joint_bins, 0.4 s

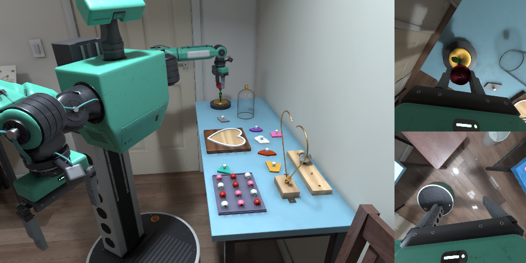R joints 21 126 -21 129 120 -73 21, 343 -469 281, 0 1 -100, 0 -100 -1, 110. L joints 95 136 -94 94 86 -89 18, 59 802 136, 0 2 -100, 87 -50 -1, 43. Torso joints 589. Base. Camera 760 -679 654, -46 77 -45, 87 49 -5

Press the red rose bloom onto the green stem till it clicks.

127 127 126 129 126 130 129 255 127 128 134 129 129 124 128 72 132 128 128 128
